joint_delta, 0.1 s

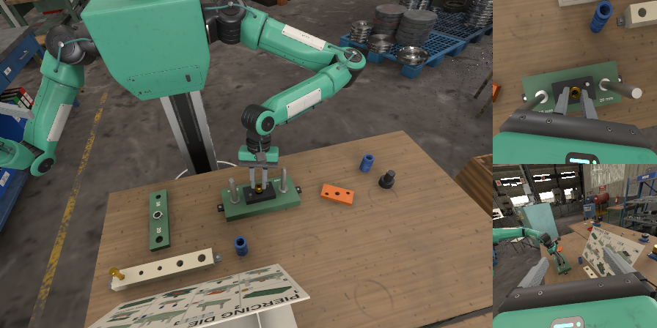R joints 27 38 16 122 -74 81 -24, 500 -273 418, 37 91 -16, 93 -38 2, 110. L joints 57 56 -73 125 -123 79 46, 505 221 85, 28 -11 -95, -35 -94 0, 23. Torso joints 699. Base. Camera 963 132 697, -67 9 -74, 21 97 -8

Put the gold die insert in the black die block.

L496501498500495496500477 B500500500
